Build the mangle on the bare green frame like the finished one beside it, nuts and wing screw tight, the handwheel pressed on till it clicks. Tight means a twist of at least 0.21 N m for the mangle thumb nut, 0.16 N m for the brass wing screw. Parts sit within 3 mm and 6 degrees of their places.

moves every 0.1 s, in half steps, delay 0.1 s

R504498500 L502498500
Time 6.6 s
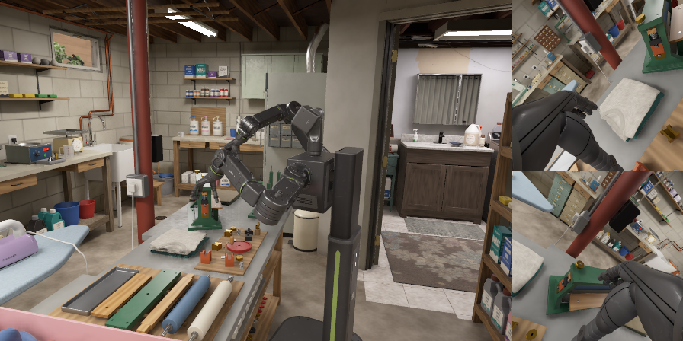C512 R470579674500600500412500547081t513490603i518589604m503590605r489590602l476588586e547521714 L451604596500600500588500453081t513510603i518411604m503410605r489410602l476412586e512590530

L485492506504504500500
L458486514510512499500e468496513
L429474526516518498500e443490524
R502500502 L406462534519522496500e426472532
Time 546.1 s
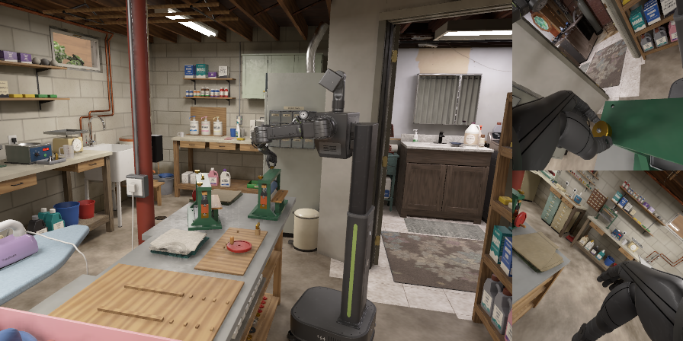C512 R555572884482598496403483517080t513493604i517586605m503585605r489586602l477585587e652540850 L526609799501600500413501450011t515476604i512442605m506463553r492464547l482465543e510551717

L500498496500492500500t497471487i506534483
L500500498500484502500t496486496i503517495
L500500498500484502500t499500500i500499500
Lt500501500
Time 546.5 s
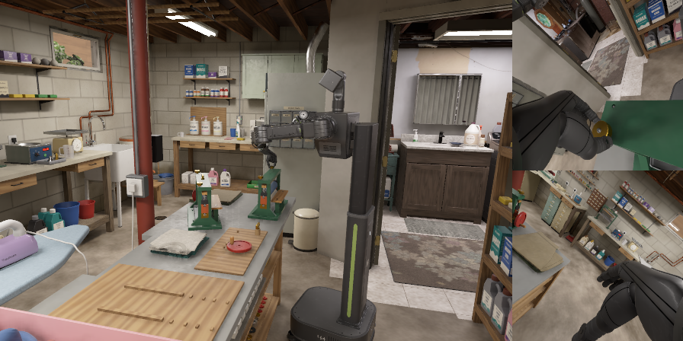C512 R555572884482598495403483517080t513493604i517586605m503585605r489586602l477585587e652540851 L526609799501600500416501446011t515476604i512442605m506463553r492464547l482465543e510551716

L500500496500496500500t500501500i500498500
Lt499502500i500499500
Lt499503500i500497500
Lt498508500i500493500m500501504r500501504l500501503
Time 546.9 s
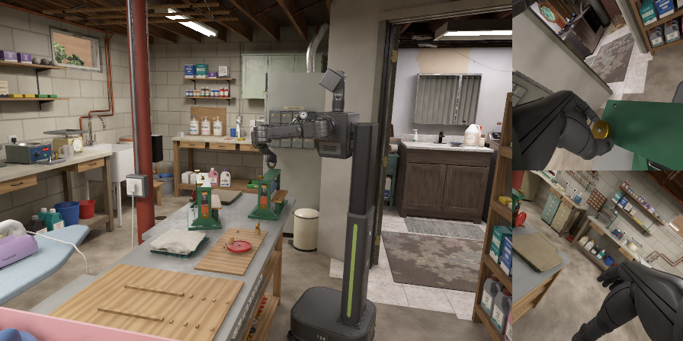C512 R555572884482598495403483517080t513493604i517586605m503585605r489586602l477585587e652540851 L526609799500600500418500443015t515478604i512439605m506463553r492464547l482465543e509550715

L502498496i501495500m500501506r500501503
Li501499500m500501507r500502506l501502505
Lt499502500m500500505r500500503l500500503
Lm499500503r500500503
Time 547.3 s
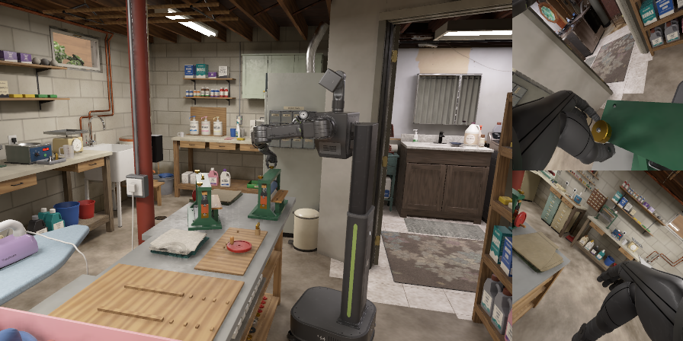C512 R555572884482598495403483517080t513493604i517586605m503585605r489586602l477585587e652540851 L526609799500600500418500443024t513486604i513434605m506464558r492465551l482466546e509550715

L502498498m499500502r500500502l500500501
Lr500501503l500500501
Lr500500502
Lr500500501l500500501
Ll501501502
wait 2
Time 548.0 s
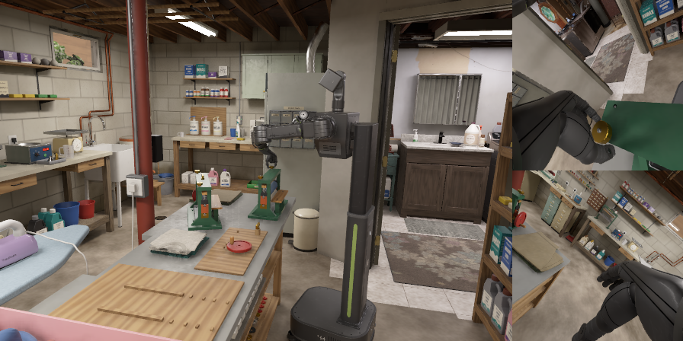C512 R555572884482598495403483517080t513493604i517586605m503585605r489586602l477585587e652540851 L526609799500600500418500443024t513486604i513435606m505464562r492466555l482466549e509550715

L500488498
L500476498
L500460496
L502454496e496470500
L502462496e498476502
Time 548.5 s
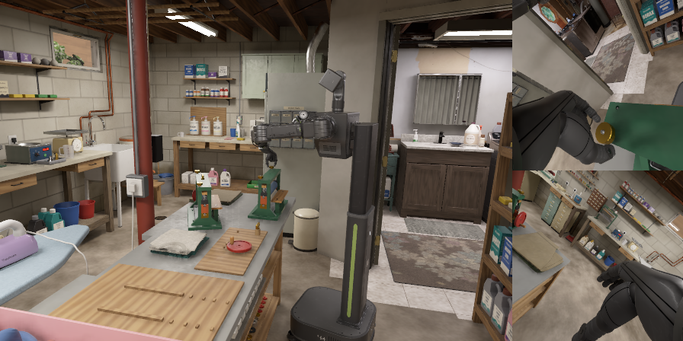C512 R555572884482598495403483517080t513493604i517586605m503585605r489586602l477585587e652540851 L526606799500600500418500443024t513486604i513435606m505464562r492466555l482467550e509549715

hold
hold
hold
hold
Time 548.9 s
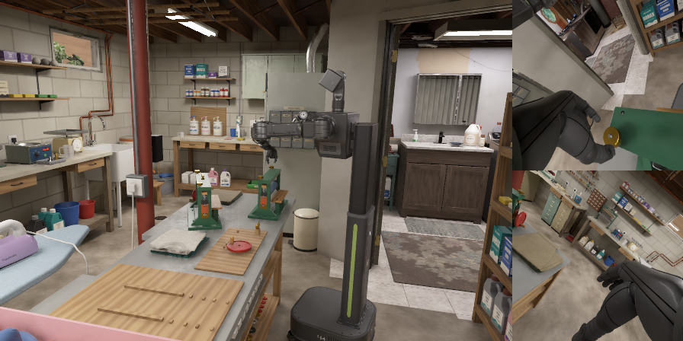C512 R555572884482598495403483517080t513493604i517586605m503585605r489586602l477585587e652540851 L527601799500600500418500443024t513486604i513435606m505464562r492466555l482467550e508546715

L486484478504486500500t500497500i500503500
L472470461506470499500t500495500i500505500
L455458437510454499500t500495500i500505500
L444456420512442499500t500496499i500504499e467460374
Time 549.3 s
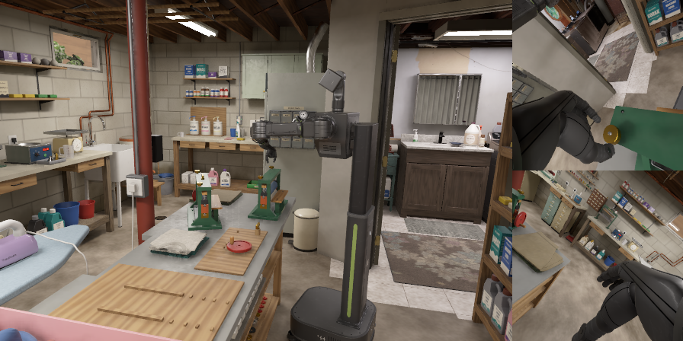C512 R555572884482598495403483517080t513493604i517586605m503585605r489586602l477585587e652540851 L525600797500600501422501438021t513484605i513438606m505464562r492466555l482467550e507544711

L438460407514436500500t501485497i502515496m500500499r500500498l500500498e475458358
L437468399514432498500t500498500i500504500m500499500r500501500l500500499e487454358
L439478395512430497500t501489497i501512497m500499499r500500499l500500499e499460359
L441488391510430499500t499506502i498493502m500500501r500500501l500500501e511462364
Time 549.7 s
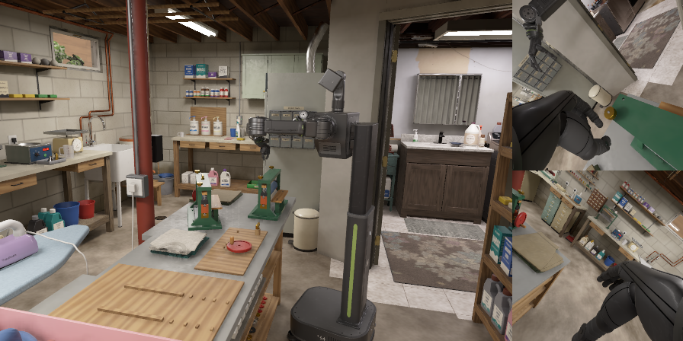C512 R554572884481598495403483517080t513493604i517586605m503585605r489586602l477585587e652539850 L515593784498600508447506415005t513474603i514448604m505464561r492466554l482467549e502538689

Re496498500 L444498387510430499500i499493501e520470367
L448506382510430497500t499508502
L453516378508430497500
L457524377508428497500
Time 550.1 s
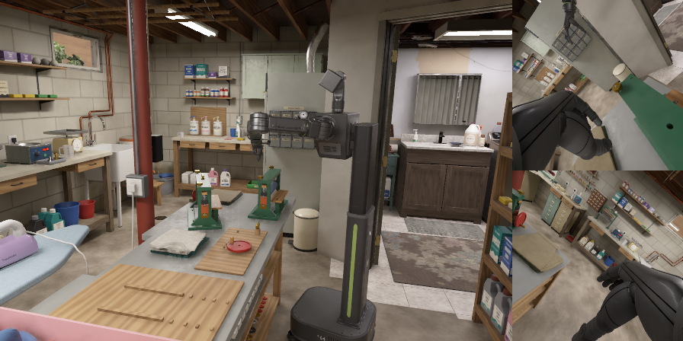C512 R555572884481598495403483517080t513493604i517586605m503585605r489586602l477585587e652540851 L505592767494599513484512402014t512479605i513442605m505464562r492466555l482467550e505532666

L459530375506428497500
L464538371506428497500
L468544368504428496500
L472550364502428496500
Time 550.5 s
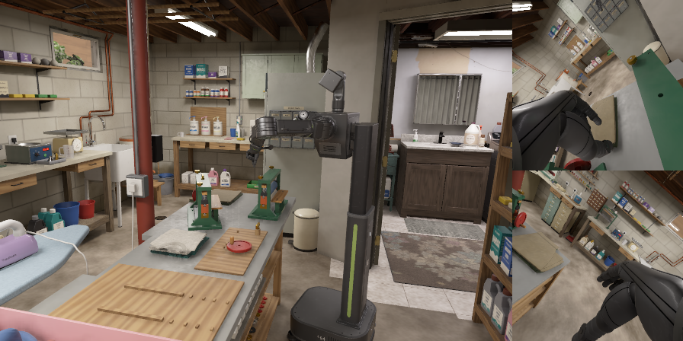C512 R555572884481598495403482517080t513493604i517586605m503585605r489586602l477585587e652539851 L498596749491599514519516403015t512480605i513441605m505464562r492466555l482467550e513537646

L479554363500428496500
L485558360500428496500
L491564358499428494500
L498566355499428494500
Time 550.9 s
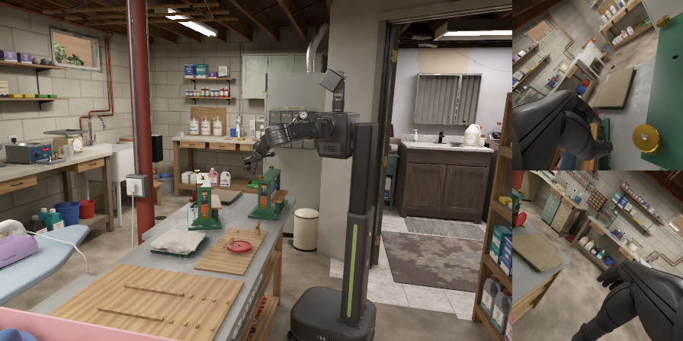C512 R555572884482598495403483517080t513493604i517586605m503585605r489586602l477585587e652539851 L494606725488599511560516421015t512481605i513441605m505464562r492466555l482467550e525543630

L506570356499428492500
L512572356499430492500
L518574357499434492500
L522574357497436490500
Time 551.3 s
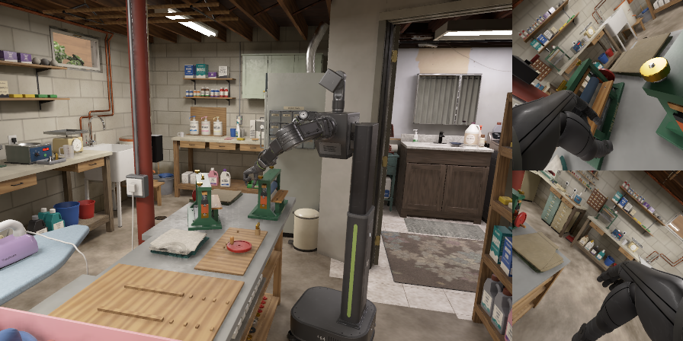C512 R555572884482598495403483517080t513493604i517586605m503585605r489586602l477585587e652539851 L493617702489599507586513451016t512481605i513441605m505464562r492466555l482467550e536543621

L527574358497438490500
L533574361497440488500
L537570367497444490500
L537566379497448490500
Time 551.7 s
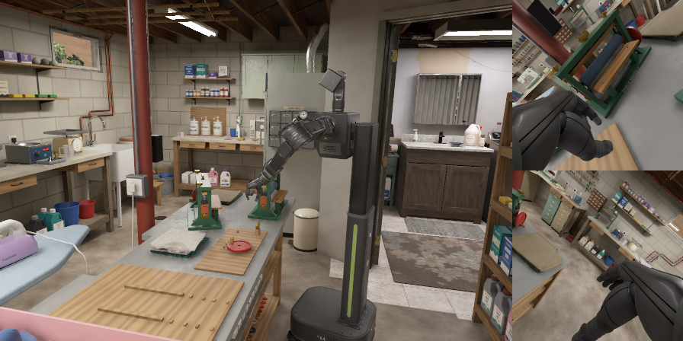C512 R555572884482598496403483517080t513493604i517586605m503585605r489586602l477585587e652539851 L497629679493600503598507484016t512481605i513441605m505464562r492466555l482467550e544542617

L533556397497458490500
L527544420497466492500
L518526450
L511512473
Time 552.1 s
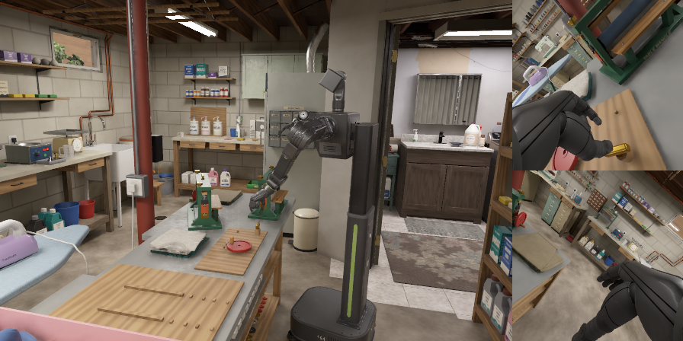C512 R555572884482598496403483517080t513493604i517586605m503585605r489586602l477585587e652539851 L502638663498600501600502507016t512481605i513441605m505464562r492466555l482467550e546541615

hold
hold
L502500498
hold
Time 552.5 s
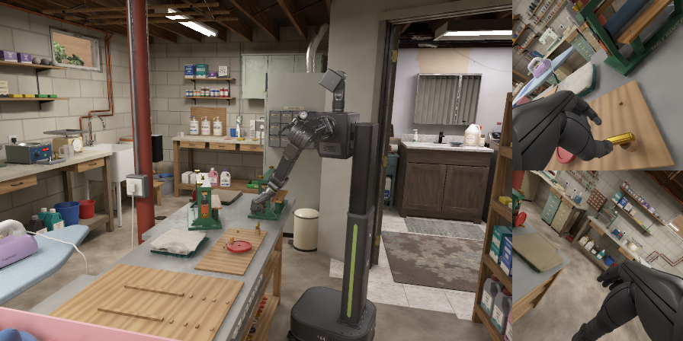C512 R554572884482598496403483517080t513493604i517586605m503585605r489586602l477585587e652539851 L504641658500600500599500514016t512481605i513441605m505464562r492466555l482467550e547540615

L502510500
L502528502
L502546504
L502556504
L502556504
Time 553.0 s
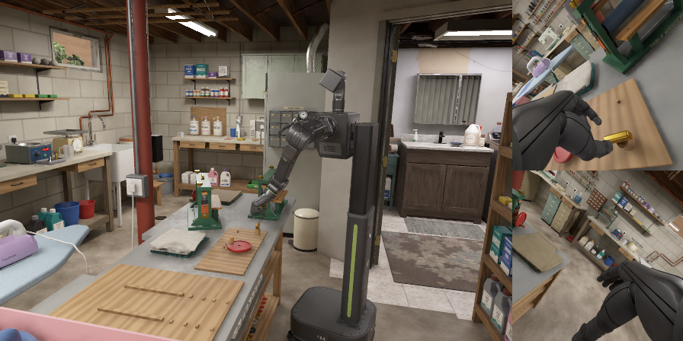C512 R555572884482598496403483517080t513493604i517586605m503585605r489586602l477585587e652539851 L504644658500600500599500514016t512481605i513441605m505464562r492466555l482467550e544542616

L502548500
L502532500
hold
hold
